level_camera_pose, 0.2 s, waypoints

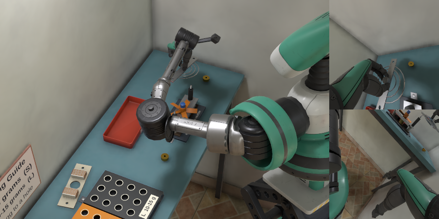R 466 1430 1321, 0 100 1, -99 0 17, 96, tips 15 -12 123, 21 106 124, 4 106 125, -12 107 122, -28 104 102. L 68 1182 1439, 0 100 -1, 17 -1 -98, 13, tips 15 -33 124, 24 -61 126, 6 -60 125, -10 -43 56, -22 -42 51. Base. Camera 2123, 0 70 71, 100 0 0
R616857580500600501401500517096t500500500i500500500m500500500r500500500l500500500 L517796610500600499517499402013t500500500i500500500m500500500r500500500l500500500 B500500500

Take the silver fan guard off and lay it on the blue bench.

R617858580500600501402500518096 L517808630500600500507500400000t503478492i498510497m500511495
